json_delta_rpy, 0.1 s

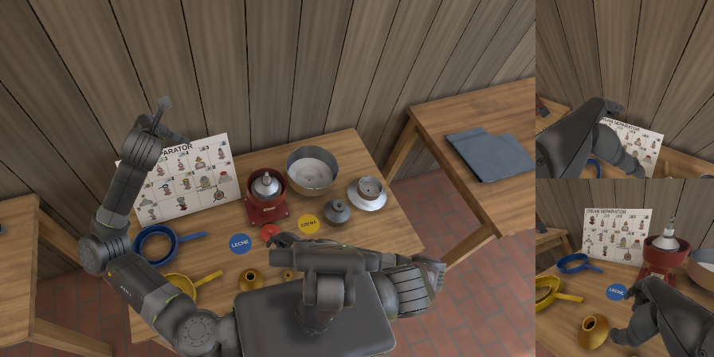R 291 -7 882, -10 59 -80, 99 17 0, 38, tips 15 10 125, 15 83 126, 6 43 74, -10 41 66, -21 39 59. L 519 232 1336, 41 -49 -77, -76 -64 0, 96, tips 15 12 123, 21 -106 124, 4 -106 125, -13 -107 122, -28 -104 102. Base. Camera -122 126 2040, 52 -13 -84, -23 -97 1

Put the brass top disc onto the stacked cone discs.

{"right": {"position": {"x": -5.8, "y": 17.8, "z": -8.1}, "rotation": {"roll": 0.0, "pitch": 0.1, "yaw": 2.4}}}
